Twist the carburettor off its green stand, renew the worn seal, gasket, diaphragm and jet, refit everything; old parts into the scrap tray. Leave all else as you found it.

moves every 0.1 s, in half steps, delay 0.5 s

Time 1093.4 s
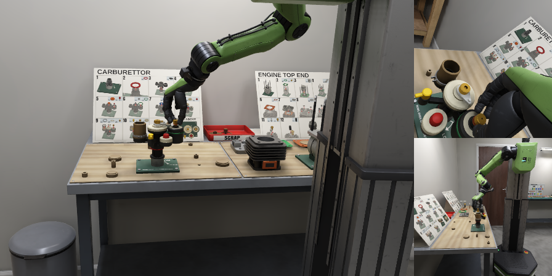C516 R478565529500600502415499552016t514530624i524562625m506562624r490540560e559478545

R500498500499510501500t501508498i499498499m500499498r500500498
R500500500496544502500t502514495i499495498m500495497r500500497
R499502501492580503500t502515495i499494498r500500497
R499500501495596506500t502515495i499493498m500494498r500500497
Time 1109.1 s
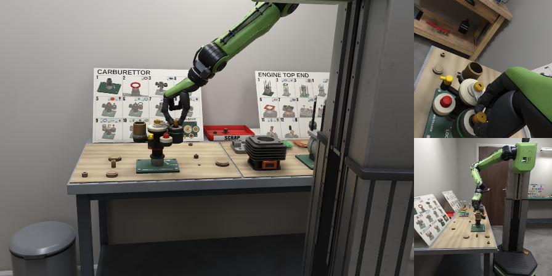C516 R479565530499600500408499540009t514534624i524560625m506557623r490540563e560480543

R497500503497602500500
R499500501501596501500t505512496i499496498m500498499r500501499
R499500501503560500500t502504499i500498500m500499500r499500500
R497500503t500499500i500501500m500501500r500499501
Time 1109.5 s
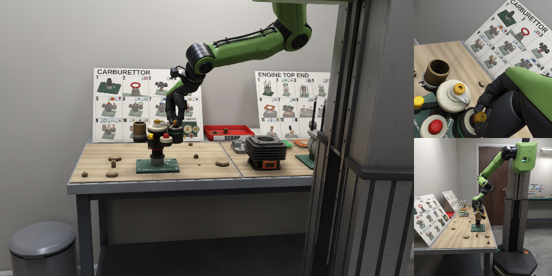C516 R478566529501600497462503592008t512535624i524558625m506556623r490540559e557504526

Rt500498500i500502500m500502500r500499501
R497500503499492499500t500497500i500503500m500504500
R497500503499458499500m500503500
R497500500499422499500
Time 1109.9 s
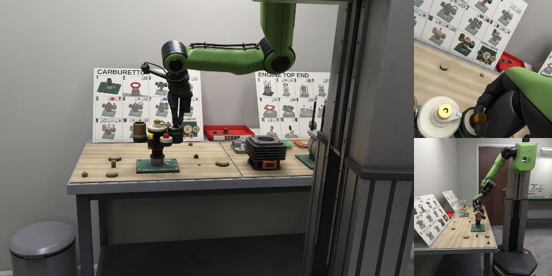C516 R478566529498600496530505595008t512535624i524559625m506557623r490542557e545514517

R501498499501404501500t501500500i500501500
R503500497503400503500
R500500497506400503500
R499500499507400504500
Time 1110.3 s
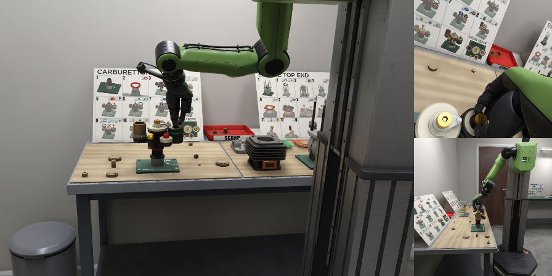C516 R478566529499600496527505596015t511531624i524561625m506560623r490541558e547513518

R500500497504400504500t501500500i500501500m500501501r500500503
R501500499500398503500
R500500500500398500500t501500500
R500500500501406499500t503504500i499497500m500498501r500499506
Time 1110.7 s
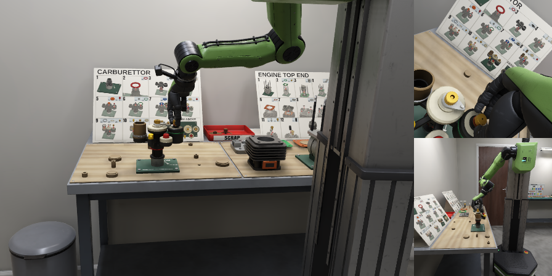C516 R478566529501600498457503590016t512530624i524562625m506560623r490541558e560498530

R499500499500444497500m500497501
R499498499499482499500t502504501i500496501m500497501r500500504
Rt501501500i500501500m500501500
R501498499t501507498i500499499m500499499r500501499
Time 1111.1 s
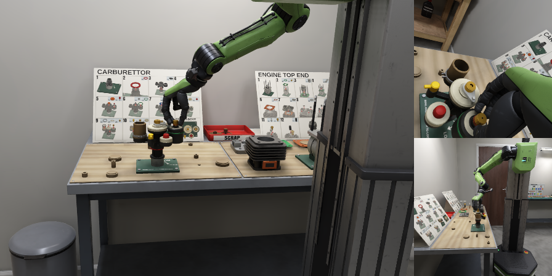C516 R478565529499600501406499535017t512530624i524563625m506561624r490541561e556473547

Rt502513496i499496498m500496498r500500497
Rt502516494i499494498m500494497r500500497
R497498500499506501500i499494498r500500497
R497496500499542501500t502516495i499493498m499494498r500500497
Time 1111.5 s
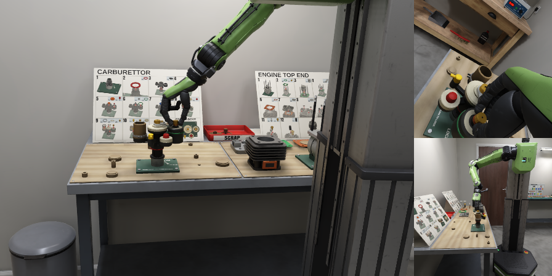C516 R478565529501600501400500501013t514531625i524560626m506559625r490540566e550466552

R499494499499580501500r500500497
R499496499500598503500r500500497
R496496499500602500500r500501497
R496496499497602497500m500497499r500501497
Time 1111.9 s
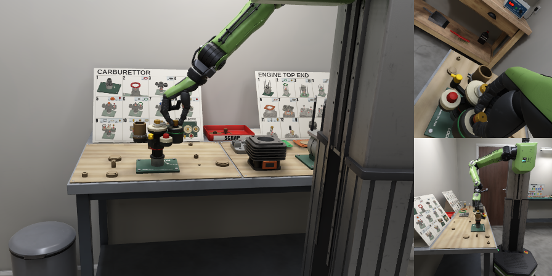C516 R478566529500600501400500502009t515534624i523559625m507558624r490540563e551467551

R496498499496602496500
R496498502493602496500
R496496502494602497500r500501499
R499496501499602501500
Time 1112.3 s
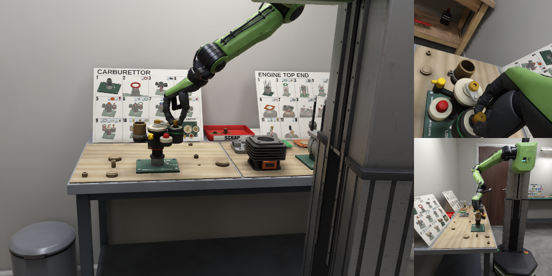C516 R478565529499600500418499557008t514534624i524559625m506555624r490541559e561487539

R499498501502596504500t504513496i499496499m500498499
R497498500503560503500t501504499i500499500m500499500
R497496500t500499500i500501500m500501500r500499501
Rt501498500i500502500m500502500
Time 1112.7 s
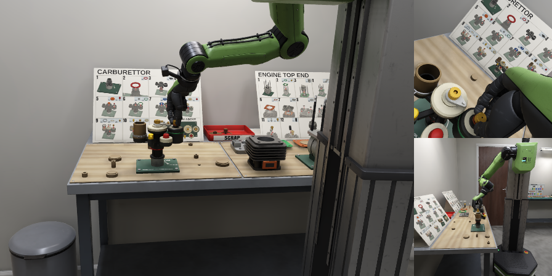C516 R478565529500600495489505599008t513534624i524558625m506556624r490542557e553508523

R499498501499492499500t501497500i500503500m500503500
R497500500498458496500t501497500i500504500m500503500
R497500500498422496500i500502500
R501500499501404499500
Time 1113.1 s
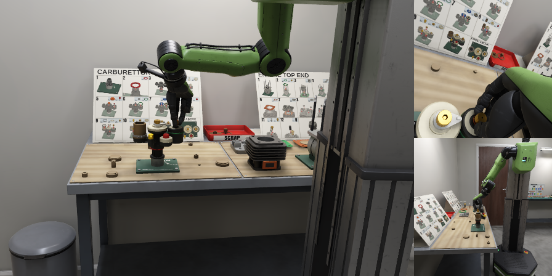C516 R478565529497600497534504594009t512533624i524559625m505557625r490542556e545514517

R503500497504400501500m500502500r500500502
R500500497507400504500t501500500i500501500m500503500r500499505
R500500497506400505500t502501500r500499506
R501500499503400506500r500499505
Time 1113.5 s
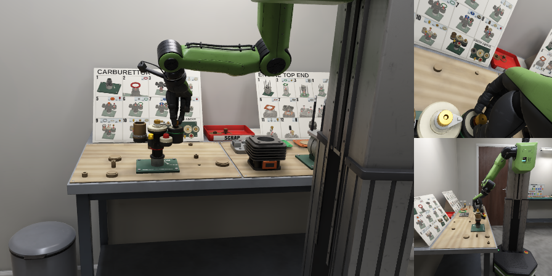C516 R478565529499600495512505599016t513529624i524562625m505560625r490541557e550510521

R501500499501400501500m501501501r500500504
R500502497503398497500
R499500499506406497500t501504500i500497500m501497500
R499498499503444497500t501505500m500495500
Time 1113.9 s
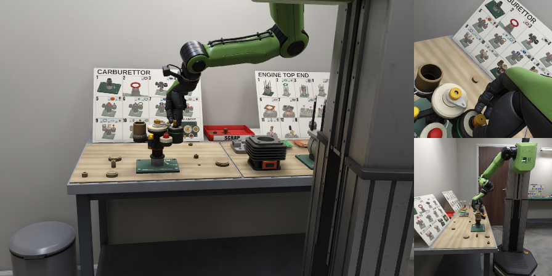C516 R478565529501600500441501581019t513529624i524563625m505562625r490541561e561492535

Rt500505500i500496500m500495500
Rt500502500i500501501m499500500
R500500500499508501500t501506498i499500500m500499499
R499502501496542502500t501512496i499497499m500497498r500500497
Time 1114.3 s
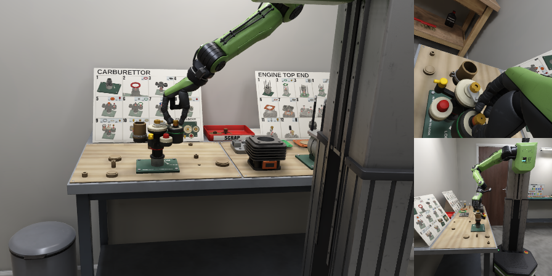C516 R478565529500600503401500517019t515530624i524563625m506564625r490540566e553469550

R499500501494580503500t502517494i499493497m500493497
R499498499496598504500r500500497
R497500497499602501500t504517495i499493498r500500497
R494500497497602497500
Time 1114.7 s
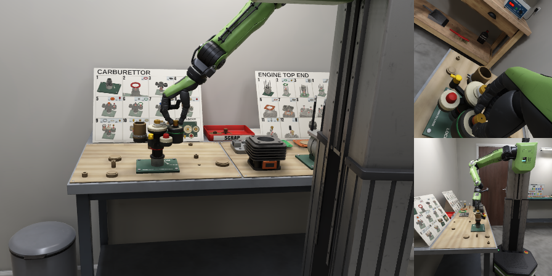C516 R478565529500600504400500502013t515532625i524561625m506560625r490540566e551467551

R493498499493602496500r500500497
R494500500493602496500r500501497
R494500500494602497500t506516494
R496500502497602503500t506517494r500501497
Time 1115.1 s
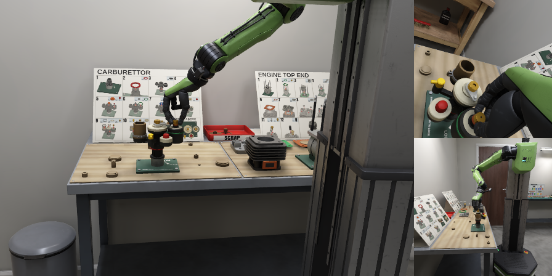C516 R479565529500600500424500565008t513535624i524559625m506556623r490541562e561487539

R497500500502594504500t505513496i499495498m500497499r500500499
R494500500501558501500t502504499i500498500m500499500
R496500502500522500500t500499500i500501500m500501500r500500502
R496500502500504500500t500498500i500502500m500502500
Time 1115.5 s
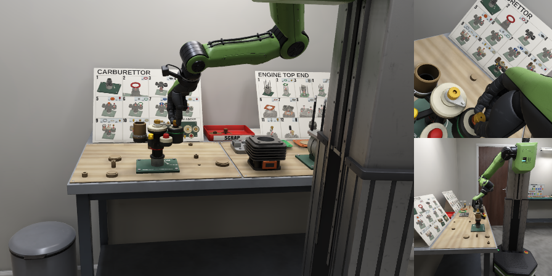C516 R479565529501600496480504598008t512535624i524559625m506556624r490541559e553508522

R496500502500492500500t501497500i500504500m500504500r500500501
R497500503499458499500
R499500501499422499500t501498500i500501500m500502500
R501498499501404499500
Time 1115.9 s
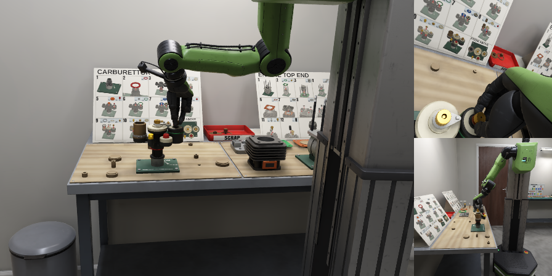C516 R478565529497600497534504594010t511533624i524559625m506557624r490541558e545514517

R501500496504400501500
R500502497506400503500
R500500497506398505500r500499501
R501500499503398506500t501500500i500501500m500501500r500499503
